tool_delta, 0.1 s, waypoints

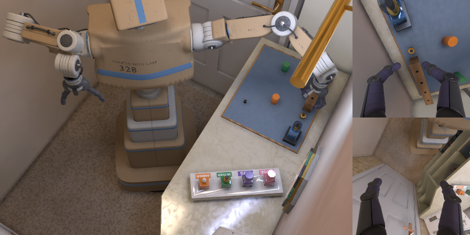R -378 1361 807, 0 100 0, 100 0 7, 126, tips 0 -74 146, 0 74 147. L 544 1582 923, 0 100 0, -67 0 74, 47, tips 0 32 146, 0 -31 146. Base. Camera 2571, -2 88 47, 100 2 0

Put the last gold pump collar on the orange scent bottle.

R500500500500500500500i500500500 L500500543500500500501t500501500i500500500 B500500500
